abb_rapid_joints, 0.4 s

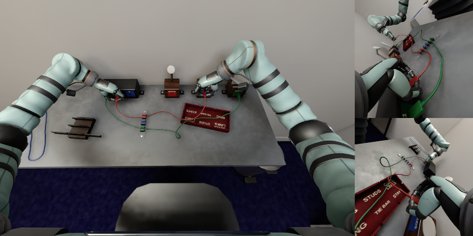R joints 53 37 -26 95 -133 104 111, 504 -105 88, -4 0 -100, 9 100 0, 2, tips 13 27 91, 16 44 90, 6 38 53. L joints 50 52 -30 71 137 -101 -47, 528 262 30, -4 -13 -99, 6 99 -13, 4, tips 15 -27 91, 15 -50 90, 5 -37 53. Torso joints 209. Base. Head 0 50. Camera 155 0 514, 51 0 -86, 0 -100 0
T_ROB_R: MoveAbsJ [52.9,36.8,-26.3,95.0,-133.1,104.0,110.9], vmax, fine, tool0;
T_ROB_R: g_MoveTo 1.6;
T_ROB_R: Set_thumb [13.3,26.8,90.9];
T_ROB_R: Set_index [16.2,44.4,90.0];
T_ROB_R: Set_middle [5.8,37.7,53.1];
T_ROB_L: MoveAbsJ [49.5,52.0,-30.5,71.1,136.7,-101.2,-47.1], vmax, fine, tool0;
T_ROB_L: g_MoveTo 4.3;
T_ROB_L: Set_thumb [15.1,-26.5,91.2];
T_ROB_L: Set_index [15.4,-49.6,89.9];
T_ROB_L: Set_middle [5.1,-37.3,53.2];
Set_torso [208.9];
Set_base [0.0,0.0,0.0];
Set_head [-0.1,49.9];

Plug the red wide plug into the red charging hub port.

T_ROB_R: MoveAbsJ [60.8,28.6,-34.4,85.8,-131.8,103.7,104.3], vmax, fine, tool0;
T_ROB_R: g_MoveTo 0.0;
T_ROB_R: Set_thumb [20.1,51.7,73.0];
T_ROB_R: Set_index [20.3,26.2,76.4];
T_ROB_L: MoveAbsJ [50.5,52.3,-31.8,71.8,135.5,-101.9,-45.7], vmax, fine, tool0;
T_ROB_L: g_MoveTo 0.0;
T_ROB_L: Set_thumb [16.1,-49.6,77.2];
T_ROB_L: Set_index [20.4,-29.6,73.9];
T_ROB_L: Set_middle [5.1,-37.3,53.1];
